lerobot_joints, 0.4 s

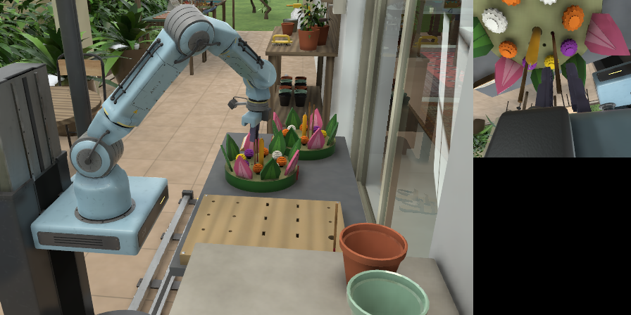R joints -3 36 45 103 -44 65 56, 459 280 123, -6 1 -100, -25 -97 1, 18. Torso joints 484. Base. Camera 576 -1049 629, -12 91 -40, 99 13 -1
{"j1.pos": -2.9, "j2.pos": 36.0, "j3.pos": 45.2, "j4.pos": 103.1, "j5.pos": -44.5, "j6.pos": 64.9, "j7.pos": 56.1, "grip.pos": 25, "t1.pos": 484.5, "forward.pos": 0.0, "left.pos": 0.0, "turn_left.pos": 0.0}

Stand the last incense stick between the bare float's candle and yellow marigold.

{"j1.pos": 0.8, "j2.pos": 32.8, "j3.pos": 47.0, "j4.pos": 100.0, "j5.pos": -43.4, "j6.pos": 71.5, "j7.pos": 49.4, "grip.pos": 25, "t1.pos": 484.1, "forward.pos": 0.0, "left.pos": 0.1, "turn_left.pos": 0.0}
